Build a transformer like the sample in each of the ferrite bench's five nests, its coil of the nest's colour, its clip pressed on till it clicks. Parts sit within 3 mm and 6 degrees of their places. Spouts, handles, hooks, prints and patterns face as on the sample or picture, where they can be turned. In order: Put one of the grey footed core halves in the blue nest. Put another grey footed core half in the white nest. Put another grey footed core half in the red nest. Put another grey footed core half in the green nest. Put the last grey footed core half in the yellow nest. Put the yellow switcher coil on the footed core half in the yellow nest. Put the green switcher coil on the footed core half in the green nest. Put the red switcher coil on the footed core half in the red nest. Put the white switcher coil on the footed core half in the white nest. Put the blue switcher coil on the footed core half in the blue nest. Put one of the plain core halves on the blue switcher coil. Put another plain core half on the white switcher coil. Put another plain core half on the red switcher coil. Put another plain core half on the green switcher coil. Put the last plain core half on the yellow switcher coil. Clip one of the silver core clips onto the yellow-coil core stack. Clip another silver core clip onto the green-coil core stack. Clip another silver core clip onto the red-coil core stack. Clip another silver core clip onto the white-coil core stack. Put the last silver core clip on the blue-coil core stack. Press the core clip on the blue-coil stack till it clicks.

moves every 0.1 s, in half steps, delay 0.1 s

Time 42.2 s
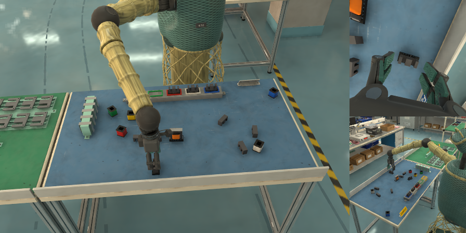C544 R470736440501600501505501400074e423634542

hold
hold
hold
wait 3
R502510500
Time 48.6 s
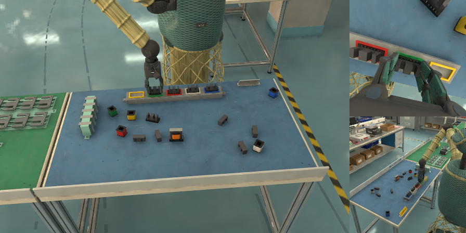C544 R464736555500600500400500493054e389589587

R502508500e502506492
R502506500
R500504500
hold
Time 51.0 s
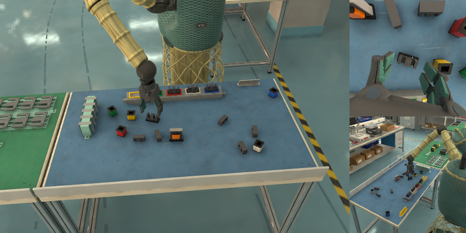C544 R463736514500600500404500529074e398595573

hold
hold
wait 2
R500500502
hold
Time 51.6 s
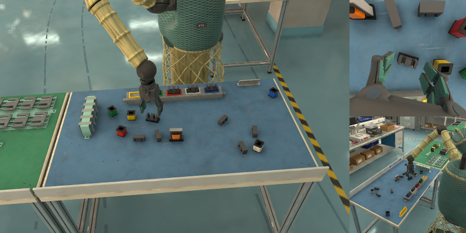C544 R463736514500600500404500529074e398595573

hold
hold
R502510500
R502522500500502502500
R502530500e506514484
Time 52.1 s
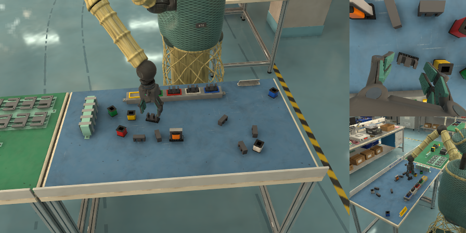C544 R463737514500600500404500529074e400596572

R502530500e502520484
R500526502e504512488
R500518502e506506492
R500510500e504504494
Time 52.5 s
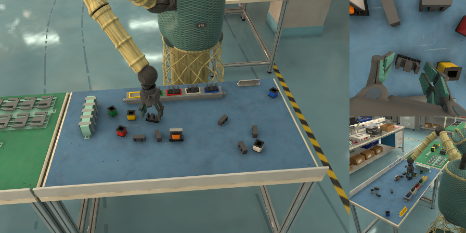C544 R463744514500600500404500529074e400599569

R500504500e502502496
Re502500498
hold
R502500500
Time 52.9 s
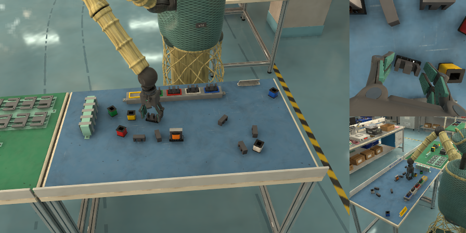C544 R463745514500600500404500529074e401599568

R502500500500500500460
R502500502500500500460
R500500502500500500460
R500498500500500500460
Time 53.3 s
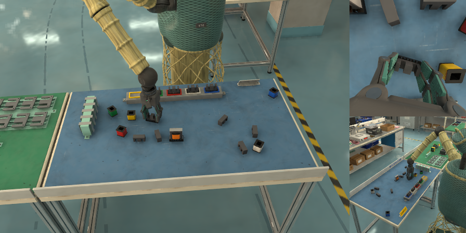C544 R463745514500600500404500529054e401599568

R500496500500500500490
R500484504500500500490
R496470512500498500490
R482456532500492500500
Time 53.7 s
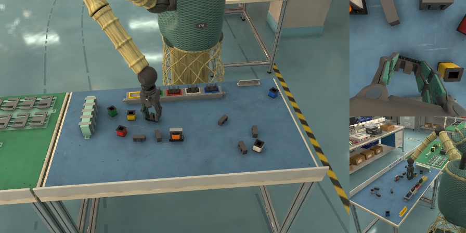C544 R462742515500600500404500529054e400597571

R468446554500486500500e444476566
R460446568500482500500e432480580
R456450574500480500500e432482586
R456454576502480500500e432486590
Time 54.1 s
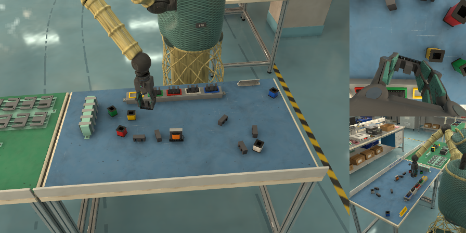C544 R454731529501600499401501516054e386592588

R454456578502480502500e434492594
R454464582502480502500e436498596
R454476582502480502500e442504592
R460500568502482502500e456510568
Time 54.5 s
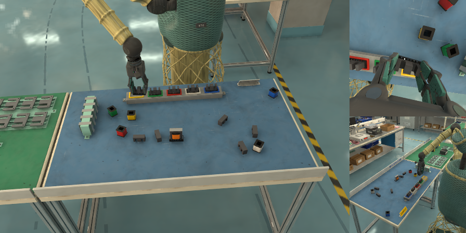C544 R444723546501600499400501501054e371592609

R470526552502484502500e470516536
R482538530502490502500
R492536512
R498520504
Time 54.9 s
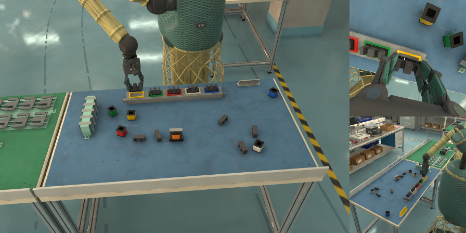C544 R439730553500600500400500493054e367595612

R500506502
hold
R502498500
hold
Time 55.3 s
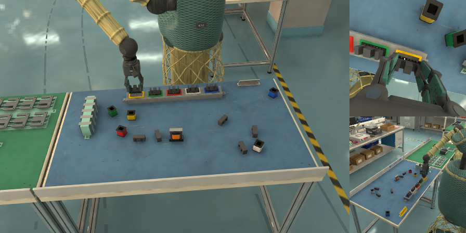C544 R439731554500600500400500493054e368595611

hold
hold
R502498500
hold
hold
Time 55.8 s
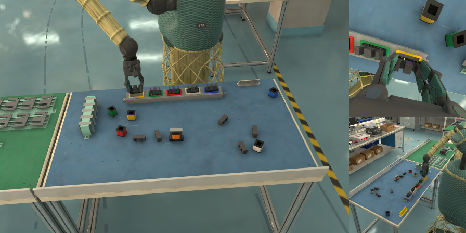C544 R439731554500600500400500493054e368595611

hold
R502508500500498500500
R502518500
R502518500e496514490
R502514500e494512494
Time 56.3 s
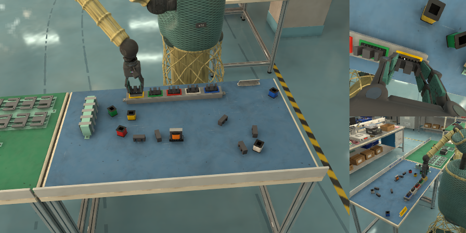C544 R440733553500600500400500492054e368597609

R500510502
R502508502
R502508500
R500508500
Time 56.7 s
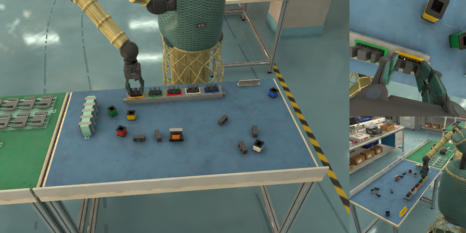C544 R440736554500600500400500492054e368598607

R500506500
R502504500
hold
hold
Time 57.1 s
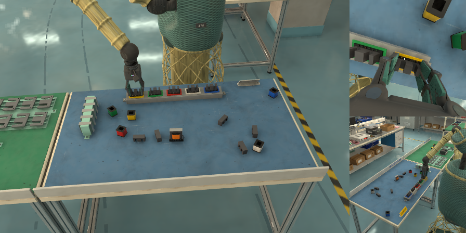C544 R440737553500600500400500493054e368598607

hold
R500502500500500500515
hold
hold
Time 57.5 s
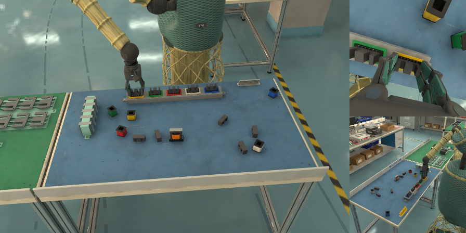C544 R440737553500600500400500493070e368599606

hold
R502496502
R502480502
R500464500500498500485e496486524
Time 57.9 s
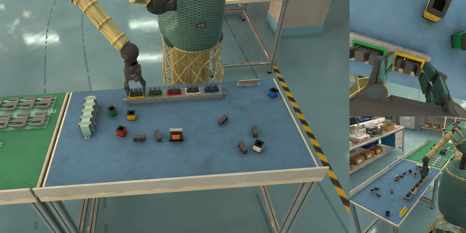C544 R440736554500600500400500493070e368598608

R500458494500492500500e494488526
R500462488500484500500e496492520
R500474480500478500500e496498510
R500484476500472500500e496506500
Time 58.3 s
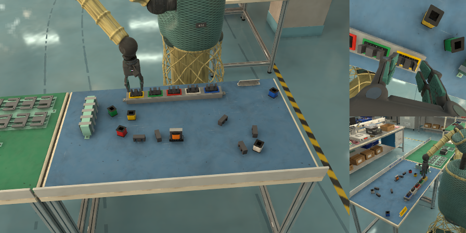C544 R439728550500600500402500479055e367596612

R498490474500468500500e498510494
R498492470500464500500e498512490
R500496470500462500500e498514488
R500496468500462500500e498514486
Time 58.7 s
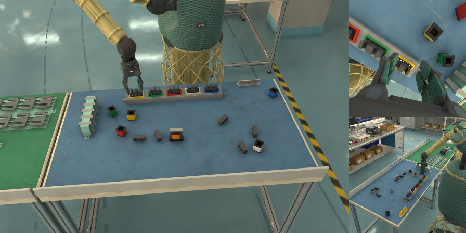C544 R439726544500600500410500456055e366598610

R498498470500464502500e496516486
R498500470500464500500
R498502470500464500500
R498500468498464500500
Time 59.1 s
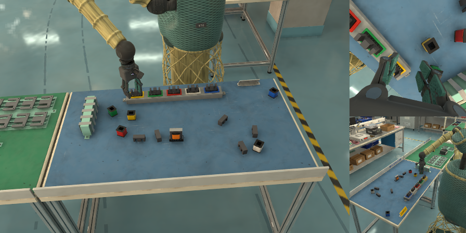C544 R438726538500600500426500433055e366602607

R500502470498462500500e500514484
R498502470500462500500e500516482
R498504470500464500500e502514482
R498504468500464500500e504514482
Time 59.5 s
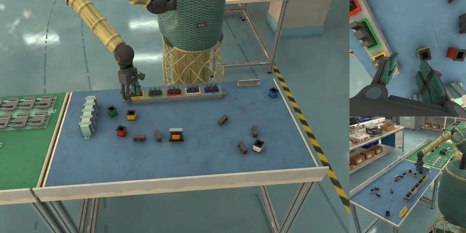C544 R438727531500600500448500414055e366604603

R500506470500464500500e504514482
R498506470498464500500e504514482
R498508472498462500500e504514482
R498512472500464500500e504514480
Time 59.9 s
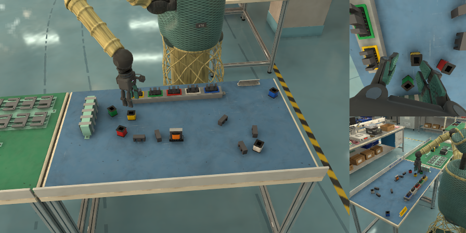C544 R437729524500600500475500403055e367607599

R500514474500466500500e504514480
R500516480498470500500e504514482
R500520486498478500500e504512484
R500524490500486500500e506512484
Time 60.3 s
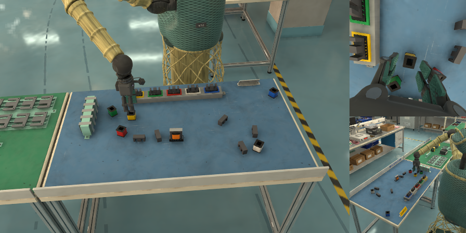C544 R437733519500600500498500400055e368610594

R500516494e504508490
R502504498498498500500e500502498
Re500500500
hold
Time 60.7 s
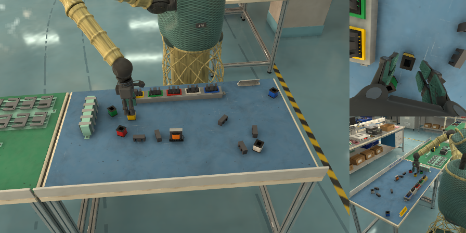C544 R437735518500600500500500400055e369611593

hold
hold
R500508500
R500520500500498500500
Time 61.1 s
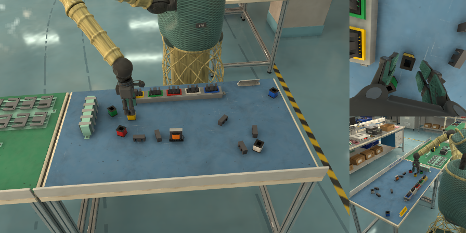C544 R437736518500600500500500400055e369611593

R502526500
R502526500
R500520500
R500514500e500508494
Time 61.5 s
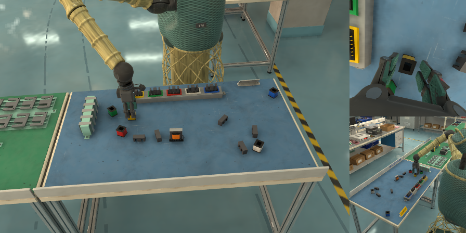C544 R437742518500600500501500400055e370613590

R502508500e500508496
R502504500e500502498
Re500502498
R500500500
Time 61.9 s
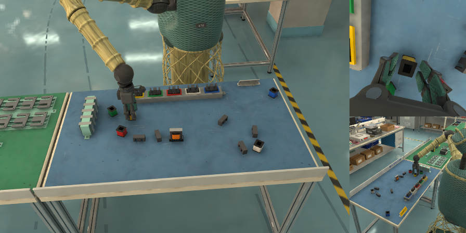C544 R437743518500600500501500400055e370614589

hold
R500500500500500500477
hold
R502498502
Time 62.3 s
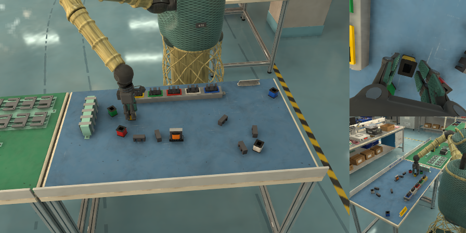C544 R437743518500600500501500400036e370614589

hold
R502496500
R502482502500502500495
R502466506500508500500
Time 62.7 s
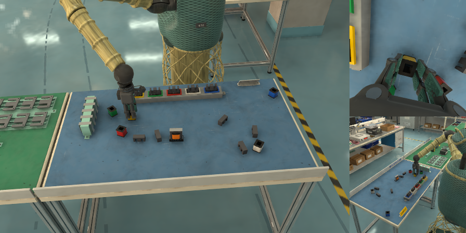C544 R437741518501600500501500400036e370613590

R502460514500520502500e492484524
R502464522500530502500
R502468524500534500500
R502472524502536500500
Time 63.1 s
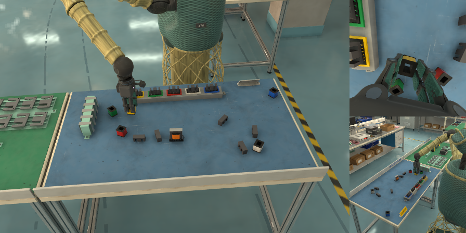C544 R437734522500600499480499402036e368609596

R504474526502536500500
R504476528500536500500e492486524
R504476530500536500500e490488526
R502478530500536500500e494486524
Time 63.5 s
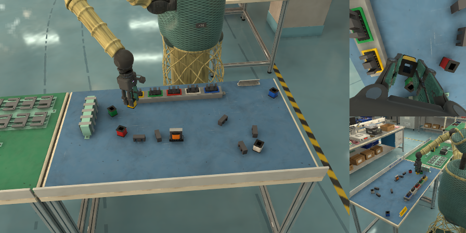C544 R438728528500600500454500411036e367606601

R504480530500536500500e496484524
R504480530500538500500e498482524
R504480530502538500500e498482524
R504480530502536500500e498482524
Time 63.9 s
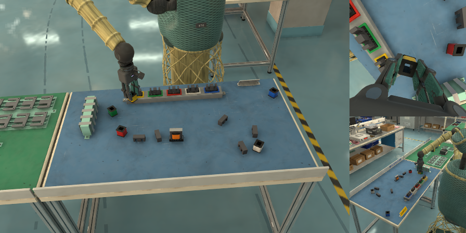C544 R438724535500600500430500428036e366602607

R504480530500536500500e500480524
R502480532500536500500e500478526
R504482534500536500500e502480524
R504484532500536500500e502480524
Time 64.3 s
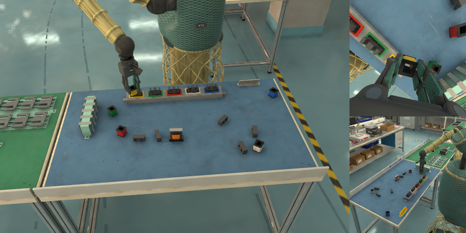C544 R439720543500600499412500453036e366598613

R504488532502536500500e502480522
R504490532502534500500e504480520
R502494532500530500500e504482520
R502498526500528500500e504486514
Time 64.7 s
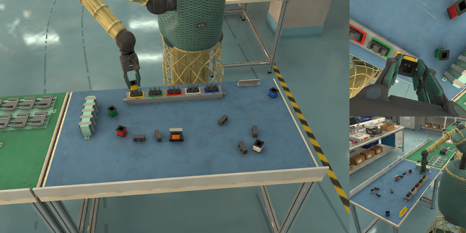C544 R439718549500600500403500474036e366593618

R504504522500524500500e504490506
R504512516500520500500e506494498
R502522514502516500500e504498492
R500526510500510500500e504504486
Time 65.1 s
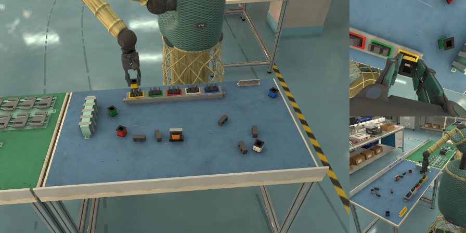C544 R440721553500600500400500490036e367592617

R500516504500506500500e502504490
hold
hold
hold
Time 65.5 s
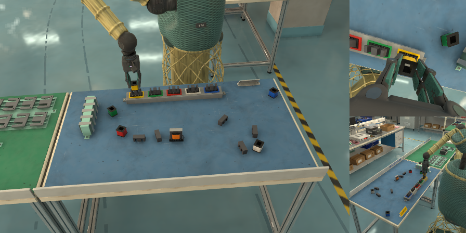C544 R439724553500600500400500493036e367592616

R502504500
R502512500
R502514500
R502512500
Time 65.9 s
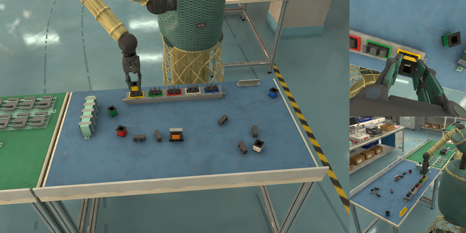C544 R440726553500600500400500493036e368593614

R502514500
R502516500e498510490
R500514500e498510492
R500512500e498506492
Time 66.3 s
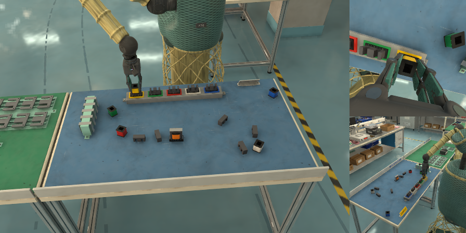C544 R440729553500600500400500493036e368595612

R502510502e500504492
R502506500e500504496
R500502500
hold
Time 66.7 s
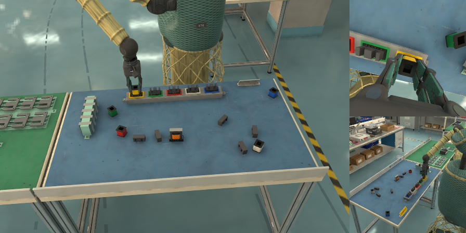C544 R440731553500600500400500493036e368595611

hold
hold
R502502500500500500514
hold
hold
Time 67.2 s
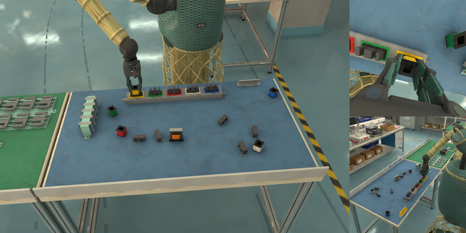C544 R440731553500600500400500493051e368595611

hold
R500490502
R500474502
R494462494498496500504e494490528
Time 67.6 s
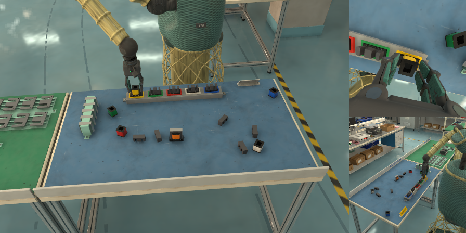C544 R439728553500600500400500492051e368594613

R482458482500488500500e488496532
R466466466500480500500e484508526
R452482454500472502500e478522518
R444496446500466502500e476532508
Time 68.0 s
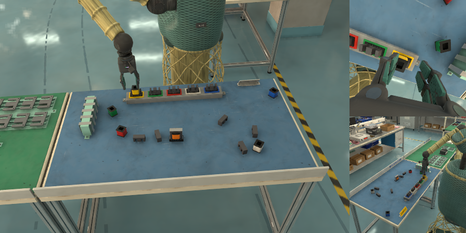C544 R433722546500600500402500478054e364596619

R442504444500464500500e478536502
R442510444500466500500e480536498
R444516446500466502500e482540490
R448526450500466502500e486540484
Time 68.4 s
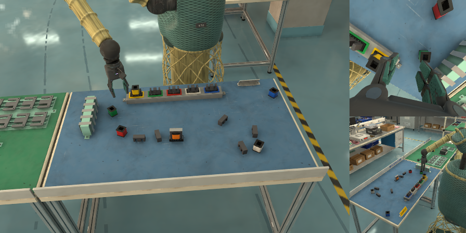C544 R420724534501600500412501453054e359605618

R454538456500466502500e488540480
R468544466498472502500e490538478
R484542482498482500500
R494530494
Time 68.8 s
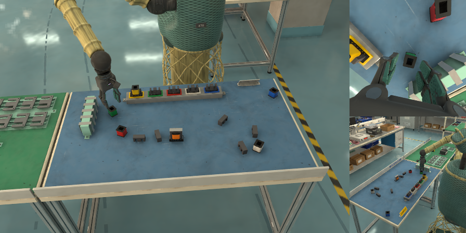C544 R412734527501600501423501436054e357613614

R500512500498498502500
hold
hold
R502500500
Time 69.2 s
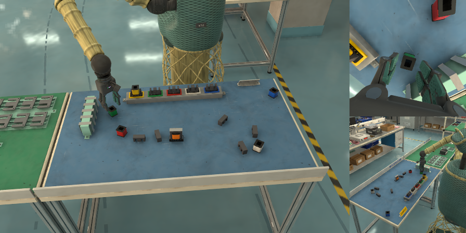C544 R412735526500600500424500435054e357613613

hold
R500506500
R500514500
R500522500
